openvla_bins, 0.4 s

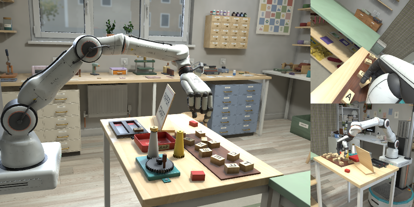R 197 57 1181, 2 96 27, 47 23 -85, 34, tips 21 28 177, 22 105 178, 9 62 105, -14 57 94, -31 56 85. Camera 435, 3 -97 -24

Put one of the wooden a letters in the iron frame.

132 152 139 122 152 143 64 128 128 128 128 128 128 128 128 128 128 128 128 128 128 128
